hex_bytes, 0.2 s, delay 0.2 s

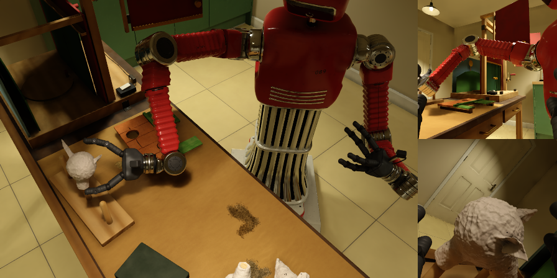R -333 744 620, -97 -16 -20, -4 -67 74, 124, tips 18 -70 147, 18 70 147, -18 70 147, -18 -70 147. L 436 768 735, -81 -47 35, 38 2 92, 126, tips 18 74 147, 18 -74 147, -18 -74 147, -18 74 147. Camera 907, 0 72 70, 100 0 0

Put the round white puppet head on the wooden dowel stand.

8A08AB69092D734809051800800800800800800800800800800800800800800800800800800000800800800800800800800800800800800800
